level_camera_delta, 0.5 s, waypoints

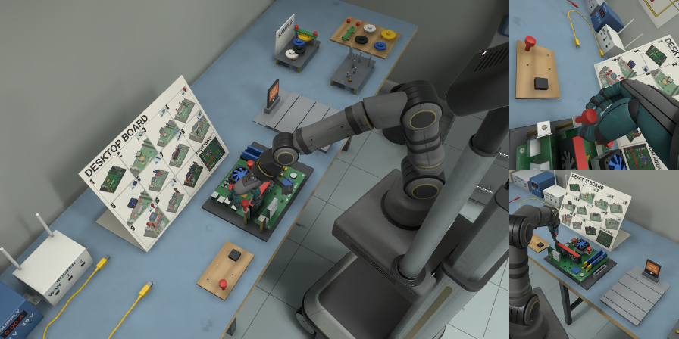R -25 1037 681, 2 100 2, -98 2 -18, 25, tips 13 20 105, 20 58 106, 5 58 105. Base. Camera 1157, 0 79 61, 100 0 0

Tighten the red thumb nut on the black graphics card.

R497497499497368501501t500500500m500499500 B500500500
